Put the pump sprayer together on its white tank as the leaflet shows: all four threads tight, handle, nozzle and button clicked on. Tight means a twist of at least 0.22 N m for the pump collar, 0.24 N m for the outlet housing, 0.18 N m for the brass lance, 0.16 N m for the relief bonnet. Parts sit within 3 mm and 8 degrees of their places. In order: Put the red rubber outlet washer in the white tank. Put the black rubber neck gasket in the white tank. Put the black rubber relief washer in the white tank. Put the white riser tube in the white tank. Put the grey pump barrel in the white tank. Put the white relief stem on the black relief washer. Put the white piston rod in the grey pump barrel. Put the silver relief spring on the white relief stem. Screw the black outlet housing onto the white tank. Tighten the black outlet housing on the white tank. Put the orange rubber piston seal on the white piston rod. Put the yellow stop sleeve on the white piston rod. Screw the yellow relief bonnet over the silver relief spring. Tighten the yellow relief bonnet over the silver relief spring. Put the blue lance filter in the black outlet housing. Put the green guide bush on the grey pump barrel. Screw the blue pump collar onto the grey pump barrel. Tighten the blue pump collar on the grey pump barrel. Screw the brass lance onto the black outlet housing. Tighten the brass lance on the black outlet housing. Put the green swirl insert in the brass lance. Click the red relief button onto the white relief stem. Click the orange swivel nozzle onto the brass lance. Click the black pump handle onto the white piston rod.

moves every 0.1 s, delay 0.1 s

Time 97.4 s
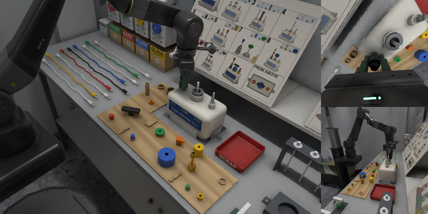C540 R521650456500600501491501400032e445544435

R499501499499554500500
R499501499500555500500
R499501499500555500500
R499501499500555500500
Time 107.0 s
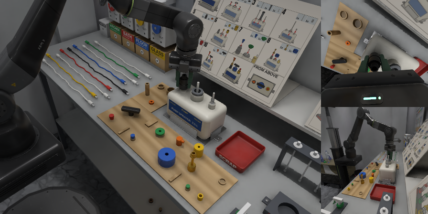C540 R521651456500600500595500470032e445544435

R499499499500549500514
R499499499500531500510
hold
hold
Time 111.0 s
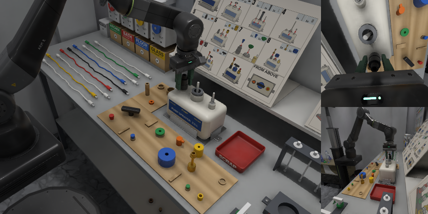C540 R522651456500600500417500444042e445544435

hold
hold
R499499500500500499493
hold
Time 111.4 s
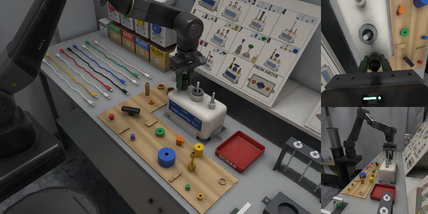C540 R522651456500600500417500444032e445544435

R499499500500504500493
R499499500500522500500
R499499500500541500500
R499499500500550500500
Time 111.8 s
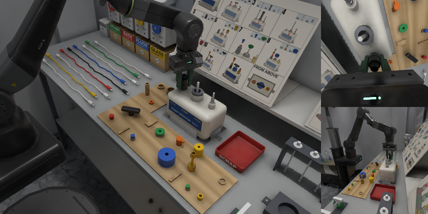C540 R521651456500600500407500463032e445544435

R499499500500551500500
R500499500500552500500
R500499500500552500500
R500499500500552500500
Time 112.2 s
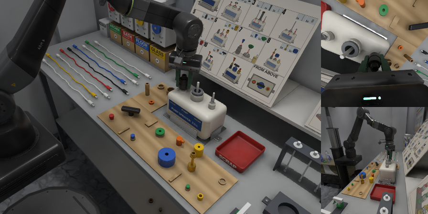C540 R521651456500600500411500546032e445544435

R500499500500552500500
R500499500500552500500
R500499500500552500500
R500499500500552500500
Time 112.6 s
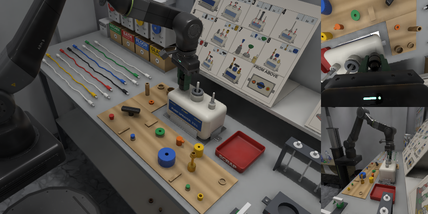C540 R521651456500600500468500595032e445544435

R500499499500552500500
R500499499500552500500
R500499499500552500500
R500499499500552500500
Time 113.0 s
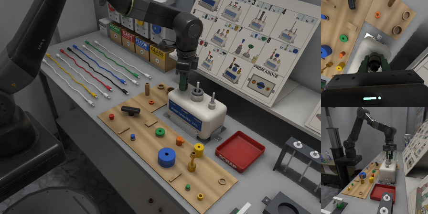C540 R521651456500600500542500591032e445544435

R500499499500553500500
R500499499500553500500
R500499499500552500500
R500499499500552500500
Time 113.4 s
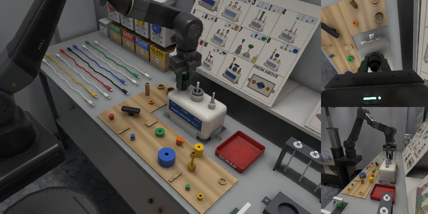C540 R521651456500600500594500535032e445544435

R500499499500552500500
R500499499500552500500
R500499499500552500500
R499499499500552500500
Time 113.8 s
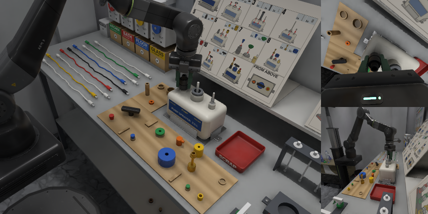C540 R521651456500600500595500470032e445544435

R499499499500549500500
R499499499500531500500
hold
hold
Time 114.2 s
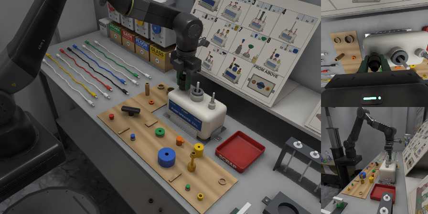C540 R522651456500600500565500424032e445544435

hold
R499499499500500500515
R499499499500500500510
hold
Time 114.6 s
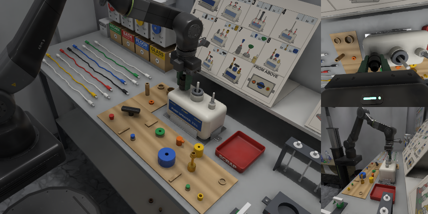C540 R522651456500600500564500424032e445544435

hold
R499499500500488500500
R499500500500466500500
R499500500500450500500
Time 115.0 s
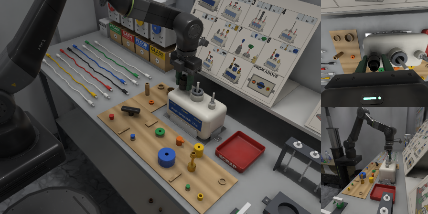C540 R522651456500600500574500433042e445544435

R499499500500445500500
R498499500500445500500
R498499500500444500500
R499499500500444500500
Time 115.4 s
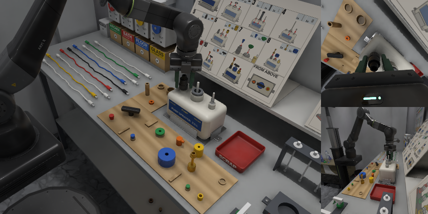C540 R522652456500600500600500506042e445544435

R499499500500444500500
R499499499500445500500
R499499499500445500500
R499499500500444500500
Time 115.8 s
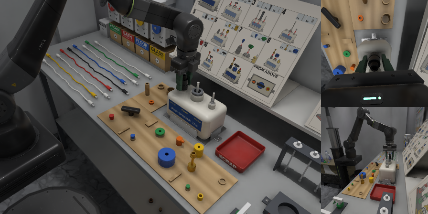C540 R522651456500600500555500583042e445544435

R499499500500444500500
R498499500500444500500
R498499500500444500500
R499499500500445500500
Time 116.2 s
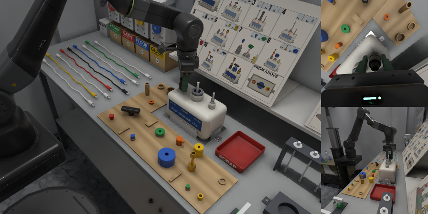C540 R522651456500600500486500599042e445544435

R499499500500445500500
R499499500500444500500
R499499500500444499500
R499499500500444499500
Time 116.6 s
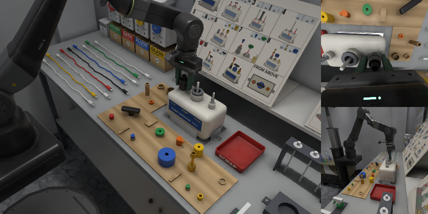C540 R522651456500600500413500549042e445544435

R498499500500445500500
R499499500500445500500
R499499500500444500500
R499499499500444500500
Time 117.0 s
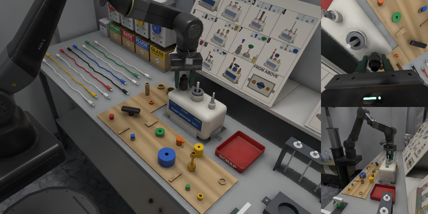C540 R522651456500600500402500480042e445544435

R499499499500444500500
R499499500500445500500
R499499500500445500500
R498499500500456500500
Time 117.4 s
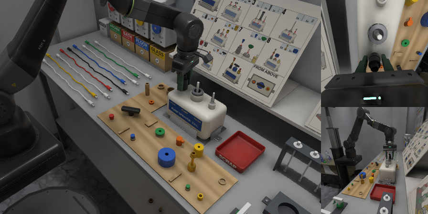C540 R522651456500600500457500410042e445545435

R498499500500478500500
R499499500
hold
R499499500500500499493
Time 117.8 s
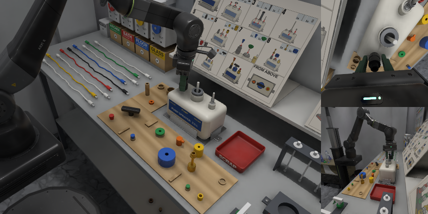C540 R522651456500600500475500403042e445545435

hold
hold
hold
R499499499500500500493
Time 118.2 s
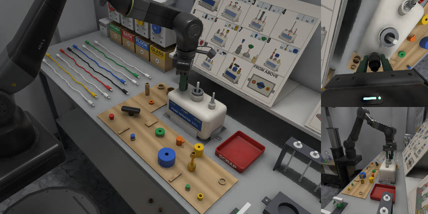C540 R522651456500600500476500403035e445544435

R499499499500500500493
hold
hold
R499499500501512500493
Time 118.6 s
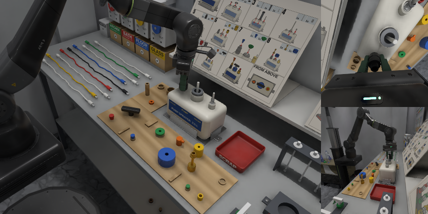C540 R522651456500600500476500403032e445544435

R499500500501532500504
R499500500500547500500
R499500500500551500500
R499500500501552500500
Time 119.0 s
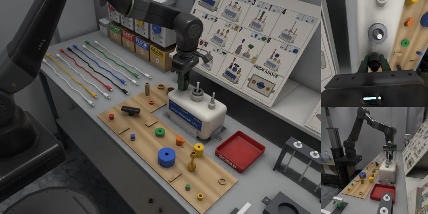C540 R522651456500600500432500426032e445544435

R499500500501552500500
R499500500500552500500
R499500500500552500500
R499500500500552500500
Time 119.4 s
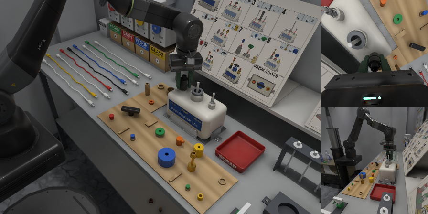C540 R521651456500600500400500503032e445544435

R500500500500552500500
R500500500500552500500
R500500500500552500500
R500500500500552500500
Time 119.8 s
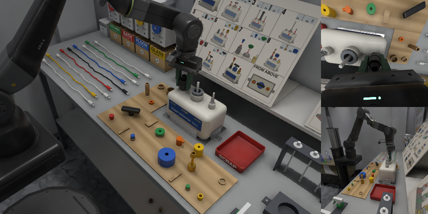C540 R521652456500600500424500565032e445544435

R500500500500552500500
R500500500500552500500
R500500500500552500500
R500500499500552500500
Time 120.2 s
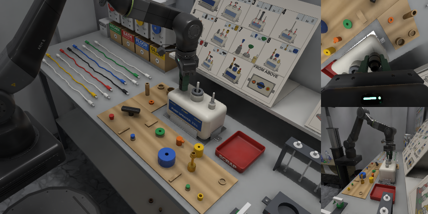C540 R521652456500600500499500600032e445544435

R500500499500552500500
R500500499500552500500
R500500499500552500500
R500500499500552500500
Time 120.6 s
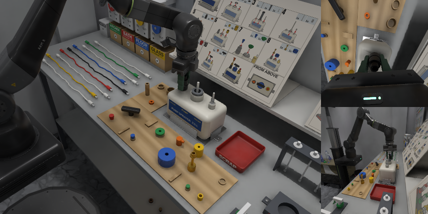C540 R521652456500600500569500573032e445544435

R500500499500553500500
R500500499500553500500
R500500499500552500500
R500500499500540500500
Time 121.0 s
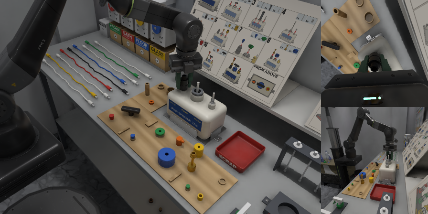C540 R521652456500600500599500514032e445544435

R499499499500521500500
hold
hold
R500499500500501500514
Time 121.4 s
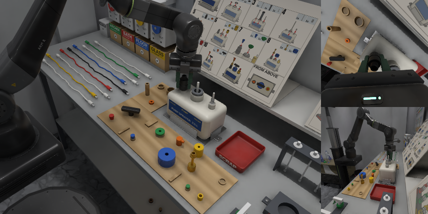C540 R521652456500600500599500487031e445544435

R500499500500501500510
hold
hold
hold
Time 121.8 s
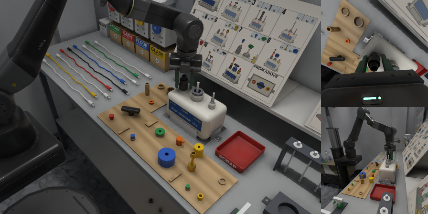C540 R522652456500600500599500486041e445545435

hold
hold
hold
R498483500
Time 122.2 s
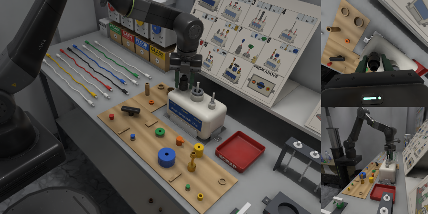C540 R522652456500600500599500486041e445545435

R498468500500499500500
R498460500500494499500
R497464501500489500500
R495471502500485500500
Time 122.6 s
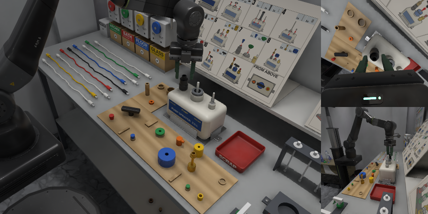C540 R521637456500600500600500494041e440540433

R492480503500483500497
R488489505500482500500
R484497506500481500500
R481505508500481500500
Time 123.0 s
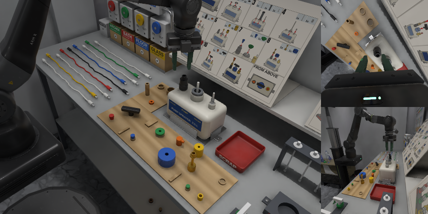C540 R518632458500600500599500517041e437537432

R478513509500482500500
R476519511500482500500
R474523511500481500500
R474524511500481500500
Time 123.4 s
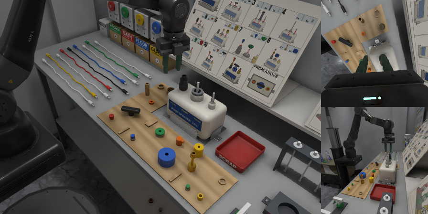C540 R509639462500600500590500543038e433535434

R475525511500482500500
R477526510500482500500
R479528509500482500500
R482529507500483500500
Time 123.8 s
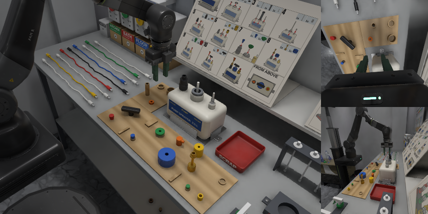C540 R499650467500600500575500566038e431535438

R483531506500485500500
R485539506500491500500
R487546505
R491543503
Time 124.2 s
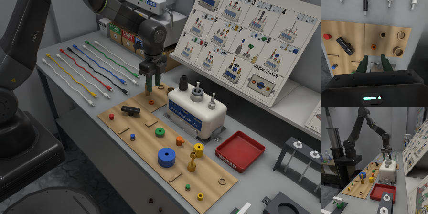C540 R492668470500600499562500579038e434541445

R496533501
R498518500
hold
hold
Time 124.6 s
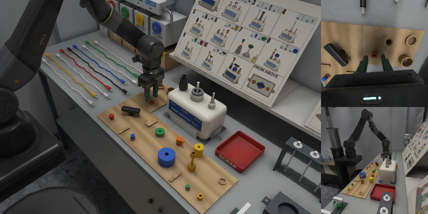C540 R491678470500600500562500578038e438546449

R499499500
hold
hold
hold
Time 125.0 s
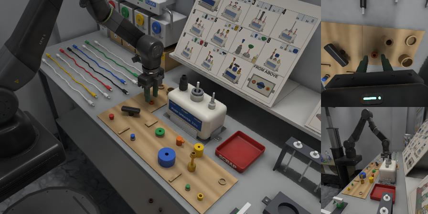C540 R491678470500600500562500578038e438546449

hold
hold
R500499499
hold
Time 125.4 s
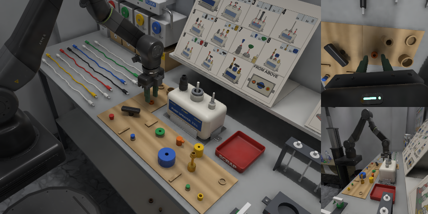C540 R491678470500600500562500578038e438546449

hold
hold
R499506499
R499512499
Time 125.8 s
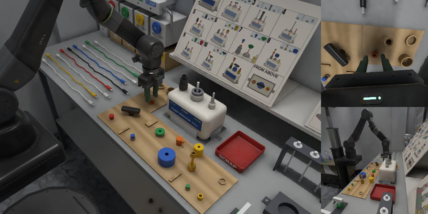C540 R491678470500600500562500578038e438546449

R500512499
R500507500
R499503500
hold
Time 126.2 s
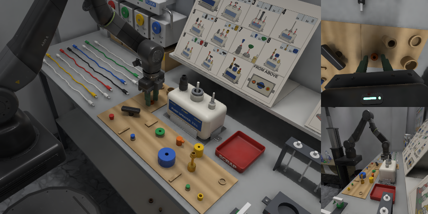C540 R491682470500600500562500578038e440549450

hold
R499499499500500500493
hold
hold
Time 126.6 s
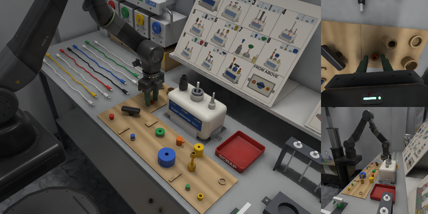C540 R491682470500600500562500578032e440549450

R499499500500500500493
hold
R500499500500500500493
hold
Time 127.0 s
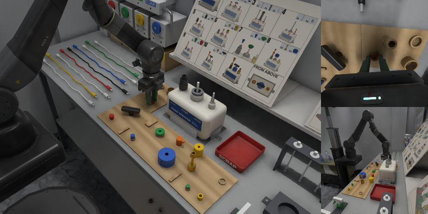C540 R491682470500600499562500578022e440549450

R499500499501500500493
hold
hold
R500499500500500500504
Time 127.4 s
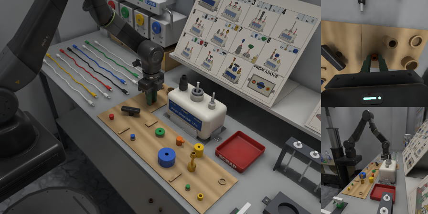C540 R491683470500600500562500578022e440549450

hold
hold
hold
hold
